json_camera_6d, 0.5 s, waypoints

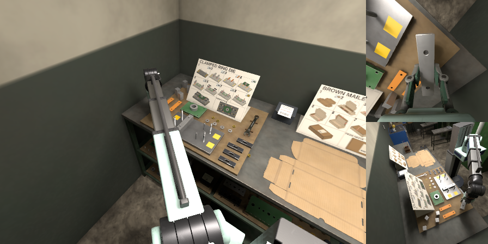R -174 -90 1085, 0 72 69, -100 6 -7, 30. Base. Camera 792, 0 -72 -70
{"arm": {"position": [-0.174, -0.090, 1.085], "rotation": [0.089, 0.691, -0.717, -0.996, 0.060, -0.066], "gripper": 0.030}, "base": [0.000, 0.000, 0.000]}

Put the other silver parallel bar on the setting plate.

{"arm": {"position": [-0.036, -0.063, 0.959], "rotation": [-0.286, 0.665, -0.690, -0.958, -0.200, 0.205], "gripper": 0.019}, "base": [0.000, 0.000, 0.000]}
